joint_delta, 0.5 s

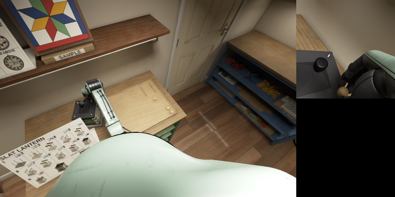R joints -13 23 89 12 -77 -18, 684 198 190, 0 0 -100, 85 53 0, 16, tips 19 39 148, 31 74 150, 8 73 150, -13 50 69. Torso joints 818. Base. Camera 97 -23 936, 52 -18 -83, -33 -95 0

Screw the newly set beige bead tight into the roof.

R406489517210475943485t502512497i499493498m499495498r499501499 B500500500
